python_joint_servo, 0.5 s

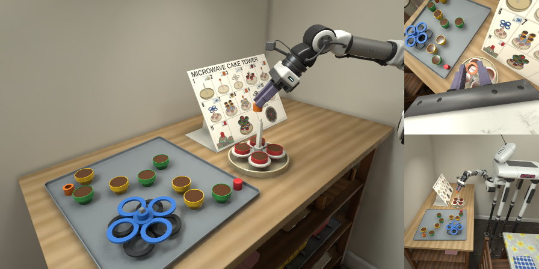R joints 84 93 -69 136 -78 62 8, 642 15 209, 45 47 -76, 73 -68 1, 26. Torso joints 633. Base. Camera 179 615 482, 69 -56 -46, -65 -76 -4
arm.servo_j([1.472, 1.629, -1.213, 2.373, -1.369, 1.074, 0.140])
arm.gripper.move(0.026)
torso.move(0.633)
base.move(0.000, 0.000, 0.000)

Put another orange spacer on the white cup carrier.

arm.servo_j([1.493, 1.590, -1.227, 2.374, -1.334, 1.095, 0.038])
arm.gripper.move(0.021)
